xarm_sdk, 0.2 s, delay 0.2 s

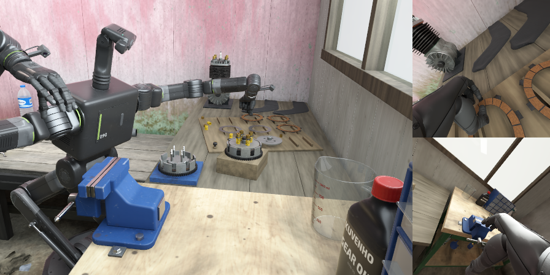R 329 -376 304, 35 0 -94, 94 1 35, 96, tips 15 -12 123, 21 106 124, 4 106 125, -13 107 122, -28 104 102. L 392 744 26, 0 0 -100, 59 -81 0, 6, tips 18 -31 106, 18 -61 108, 7 -44 68, -10 -40 61, -21 -40 55. Base. Camera 1056 -906 541, -46 82 -34, 87 50 2
right.set_servo_cartesian([329.2, -375.6, 303.7, 159.8, 0.2, 90.3])
right.set_gripper_position(850)
right.move_thumb(14.9, -12.0, 123.1)
right.move_index(21.1, 105.6, 124.2)
right.move_middle(3.9, 106.3, 125.3)
right.move_ring(-12.5, 106.7, 121.6)
right.move_little(-28.2, 104.4, 102.2)
left.set_servo_cartesian([392.0, 743.8, 26.3, 179.9, 0.1, 35.8])
left.set_gripper_position(56)
left.move_thumb(17.6, -31.0, 106.4)
left.move_index(18.0, -61.2, 107.6)
left.move_middle(6.6, -43.5, 68.3)
left.move_ring(-9.9, -40.1, 60.9)
left.move_little(-21.1, -39.8, 55.0)
base.move(0.0, 0.0, 0.0)

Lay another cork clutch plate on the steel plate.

right.set_servo_cartesian([329.3, -375.6, 303.7, 159.8, 0.1, 90.3])
left.set_servo_cartesian([397.2, 714.3, 65.6, 179.8, 0.2, 31.4])
left.set_gripper_position(0)
left.move_thumb(17.6, -33.0, 104.5)
left.move_index(19.0, -56.3, 105.4)
left.move_middle(6.6, -44.6, 65.9)
left.move_ring(-9.9, -40.7, 58.7)
left.move_little(-21.1, -40.5, 53.1)
base.move(-0.1, 0.0, 0.0)
